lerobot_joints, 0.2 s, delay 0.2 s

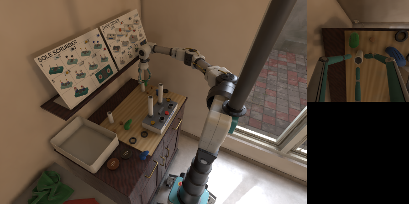R joints 79 51 -79 50 -97 81 28, 672 -464 122, 10 0 -99, -86 50 -9, 49, tips 0 -31 200, 27 16 200, -27 15 199. Torso joints 496. Base. Camera 44 551 1019, 33 -64 -69, -89 -46 0
{"j1.pos": 78.6, "j2.pos": 51.0, "j3.pos": -78.8, "j4.pos": 50.0, "j5.pos": -97.3, "j6.pos": 81.0, "j7.pos": 28.3, "grip.pos": 28, "thumb_x.pos": 0.0, "thumb_y.pos": -30.9, "thumb_z.pos": 199.7, "index_x.pos": 26.7, "index_y.pos": 15.6, "index_z.pos": 199.7, "middle_x.pos": -26.6, "middle_y.pos": 15.2, "middle_z.pos": 199.3, "t1.pos": 495.7, "forward.pos": 0.0, "left.pos": 0.0, "turn_left.pos": 0.0}

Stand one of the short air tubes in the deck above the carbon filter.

{"j1.pos": 75.7, "j2.pos": 50.0, "j3.pos": -78.9, "j4.pos": 48.4, "j5.pos": -97.2, "j6.pos": 77.9, "j7.pos": 27.7, "grip.pos": 20, "thumb_x.pos": 0.0, "thumb_y.pos": -21.9, "thumb_z.pos": 199.7, "index_x.pos": 18.7, "index_y.pos": 10.6, "index_z.pos": 199.7, "middle_x.pos": -19.6, "middle_y.pos": 11.2, "middle_z.pos": 199.3, "t1.pos": 495.7, "forward.pos": -0.1, "left.pos": -0.1, "turn_left.pos": 0.0}
